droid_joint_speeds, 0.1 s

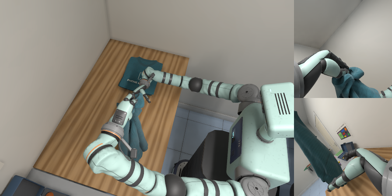R joints 55 30 -18 50 147 -92 31, 573 -111 1112, -52 84 -17, 85 52 -1, 81, tips 13 -10 103, 18 89 104, 3 90 105. L joints 97 37 -3 39 157 -110 -9, 529 129 1508, -4 -83 -56, 3 56 -83, 0, tips 13 -32 105, 18 -42 105, 4 -42 106. Torso joints 328. Base. Camera 412 463 2061, 12 -54 -83, -96 -29 5

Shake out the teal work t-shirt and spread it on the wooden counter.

[0.11, -0.09, 0.11, -0.27, 0.08, -0.36, 0.04, 0.00, 0.000, 0.000, 0.000, 0.000, 0.000, 0.000, 0.000, 0.000, 0.000, 0.75, -0.18, 0.36, -1.53, 0.31, -1.28, 0.13, 1.00, 0.000, 0.000, 0.000, 0.000, 0.000, 0.000, 0.000, 0.000, 0.000, -0.002, 0.000, 0.000, 0.00]
